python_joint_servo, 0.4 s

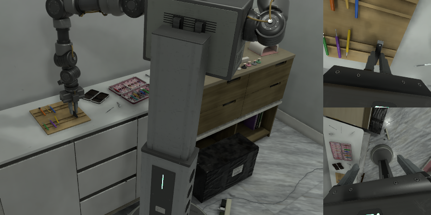R joints 140 -10 -132 102 -31 39 -156, 456 15 1273, 0 0 -100, 0 -100 0, 110. L joints -4 83 -96 97 10 -15 -31, 22 583 818, 0 0 -100, 87 -49 0, 14. Torso joints 925. Base. Camera -1187 -377 1828, 78 31 -54, 41 -91 6
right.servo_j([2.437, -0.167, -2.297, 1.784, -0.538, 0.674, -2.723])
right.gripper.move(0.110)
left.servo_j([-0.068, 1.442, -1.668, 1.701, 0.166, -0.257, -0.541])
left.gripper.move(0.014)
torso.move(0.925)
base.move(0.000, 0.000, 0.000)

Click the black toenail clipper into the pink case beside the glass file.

left.servo_j([0.090, 1.458, -1.538, 1.859, -0.135, -0.401, -0.420])
left.gripper.move(0.000)
